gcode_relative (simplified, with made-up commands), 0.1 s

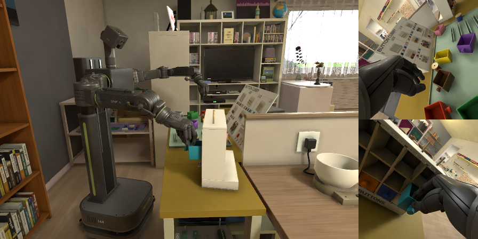R 660 -526 924, 27 3 -96, 96 -4 27, 0, tips 12 34 104, 21 44 106, 6 46 105, -8 36 47, -18 35 43. L 582 277 952, 11 -9 -99, -76 64 -14, 6, tips 12 -31 104, 20 -48 105, 5 -49 105, -8 -34 55, -18 -33 50. Base. Camera 805 -1180 1200, -25 93 -27, 97 26 -2

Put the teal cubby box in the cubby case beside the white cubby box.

T1 G91 G1 X4.3 Y0.3 Z0.4 A0.0 B-2.9 C-0.1 S0.0
T2 G91 G1 X0.0 Y0.0 Z0.0 A0.0 B0.0 C0.0 S5.2
